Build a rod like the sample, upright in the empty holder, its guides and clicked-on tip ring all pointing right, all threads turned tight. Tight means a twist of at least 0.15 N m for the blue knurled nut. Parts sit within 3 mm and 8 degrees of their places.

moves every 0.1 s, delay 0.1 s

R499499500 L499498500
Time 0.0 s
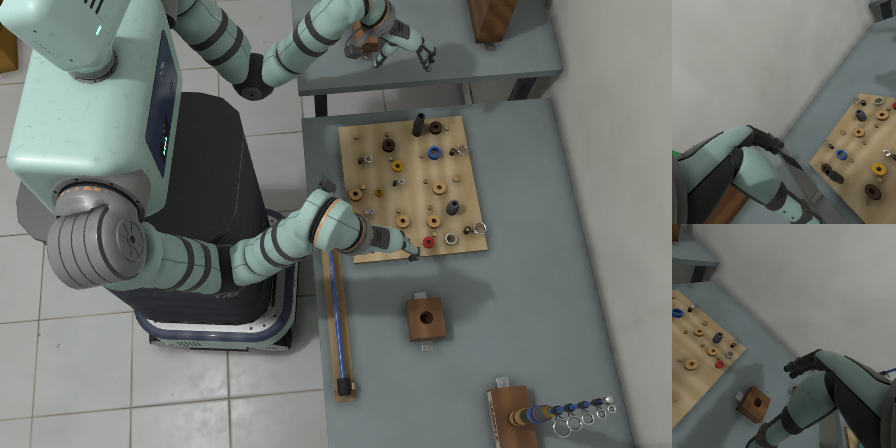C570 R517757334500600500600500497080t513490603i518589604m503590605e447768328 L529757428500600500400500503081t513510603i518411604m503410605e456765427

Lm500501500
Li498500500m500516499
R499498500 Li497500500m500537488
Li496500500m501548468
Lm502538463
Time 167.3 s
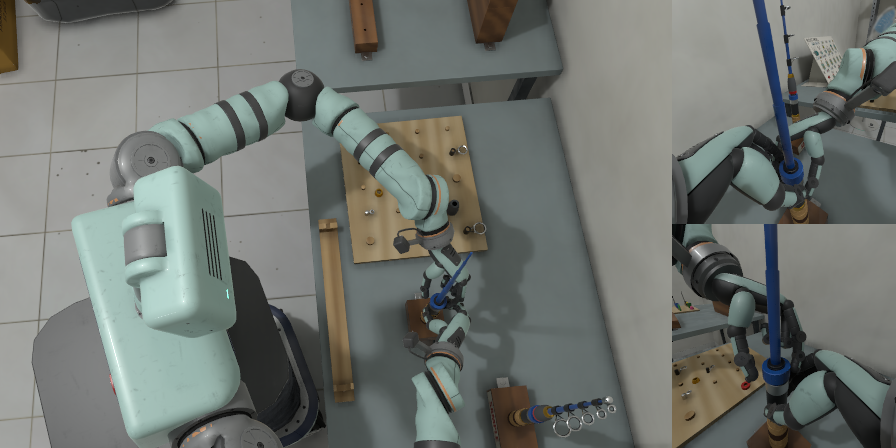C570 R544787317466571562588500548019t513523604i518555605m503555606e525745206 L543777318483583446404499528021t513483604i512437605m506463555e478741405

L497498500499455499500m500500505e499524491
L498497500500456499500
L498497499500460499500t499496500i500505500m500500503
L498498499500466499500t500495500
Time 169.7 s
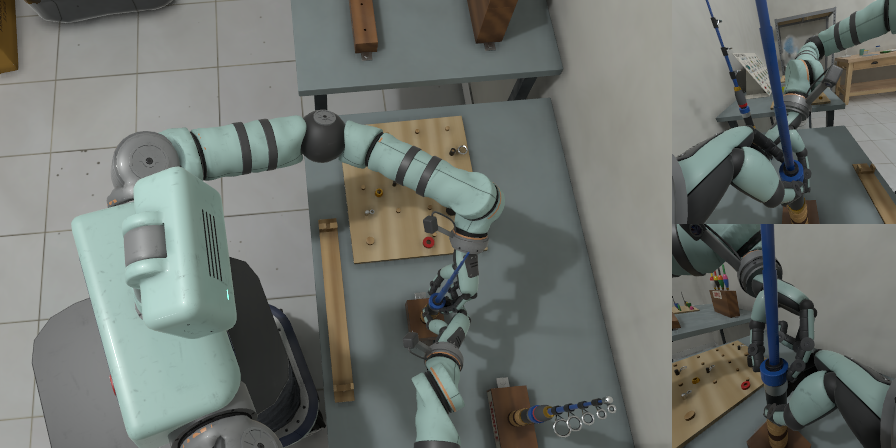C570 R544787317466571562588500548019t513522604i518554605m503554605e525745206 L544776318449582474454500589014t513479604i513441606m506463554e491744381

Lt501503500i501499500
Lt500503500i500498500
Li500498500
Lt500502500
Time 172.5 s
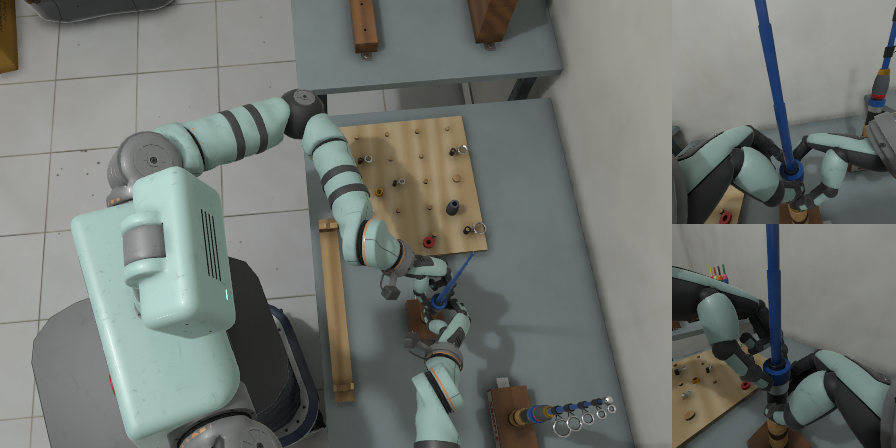C570 R544787317466571562588500548019t513523604i518555605m503555606e525745206 L543777318519582447406500466013t513478604i513442605m506463559e479751400

L502499501499546501500m500500497
L504499500499547500500
L504498500499546500500
L502498498499543500500t499492498m500500498
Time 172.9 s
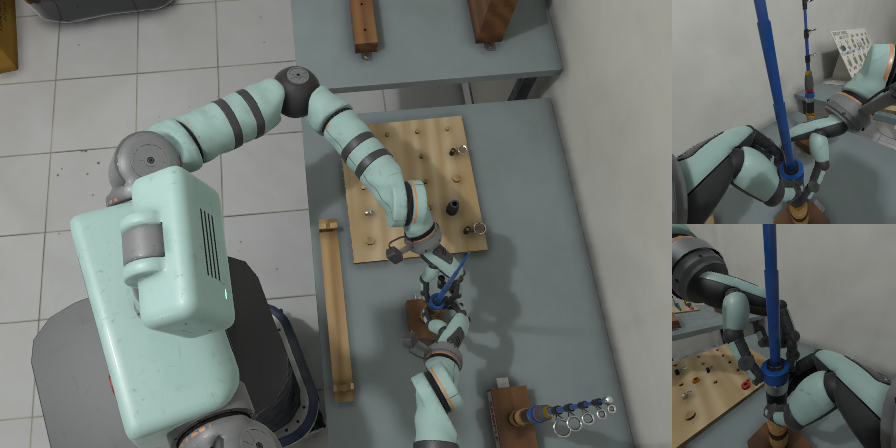C570 R544788317466571562588500548019t513523604i518555605m503555605e525745206 L543777318477583449408499539013t514478604i513441605m506463556e481743401

L500497497498540500500
L499497498498535500500
L499498498499528499500t500494498i501507498
L499498499500519499500t501498500i501502500
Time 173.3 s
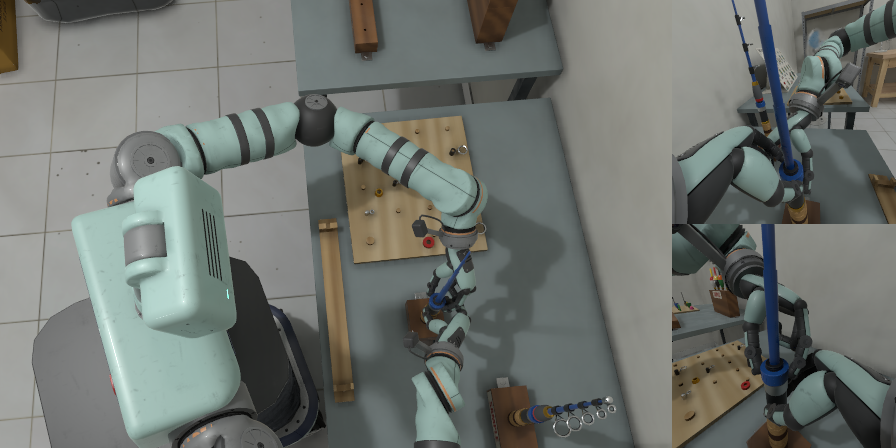C570 R544787317466571562588500548019t513522604i518555605m503554605e525745206 L543777318452582467444500583013t512478604i513441605m506463554e489744385

L498498500500510500500t501501500i500499500m500500501
L498498500500501500500t501502500i500499500
L497498501501492500500t501502500i500499500
L497499502501483500500t500503500i500498500
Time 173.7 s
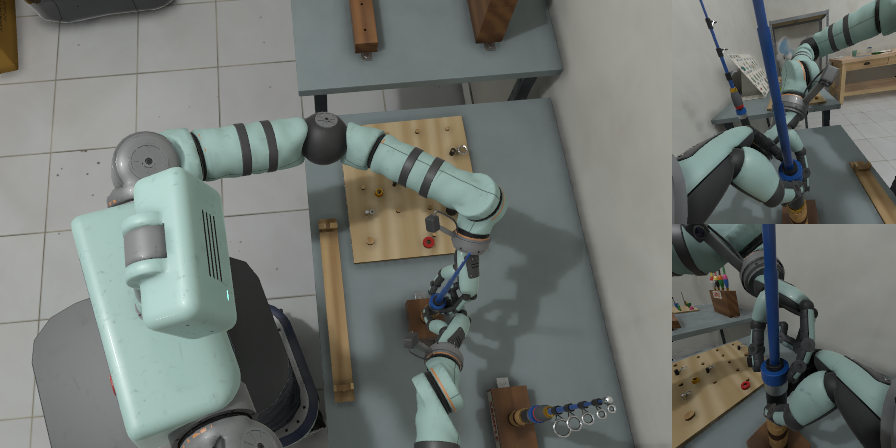C570 R544787317466571562588500548019t513523604i518555605m503555605e525745206 L543777318449582472453500588016t513479604i513439605m506463555e490744384

L497499503500475500500t500503500i500497500
L497499503500468500500
L497499503500462500500
L497499502500459499500t500502500i500501500m500500503
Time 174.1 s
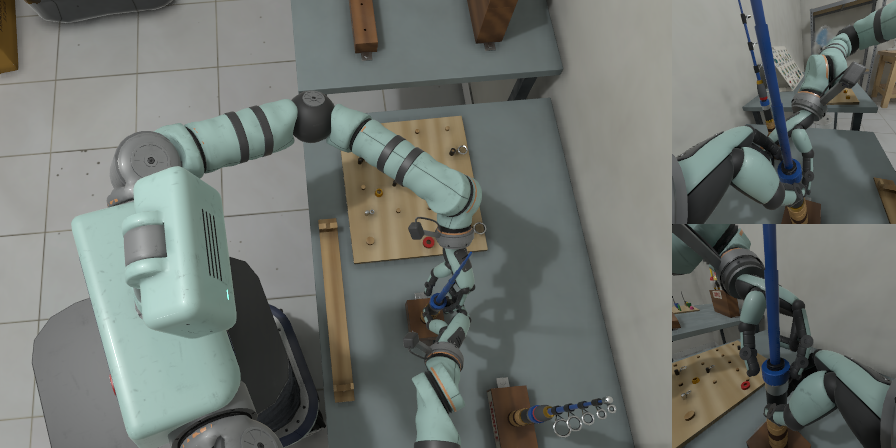C570 R544787317466571562588500548019t513523604i518555605m503555605e525745206 L543777318465582456421499561020t513482604i513437605m506463555e482744399

L495498501500459500500i500501500m500500505e488486522
L494498500499458500500e491508509
L495499499499455500500m500500504e496523496
L498497499500455499500e504522485
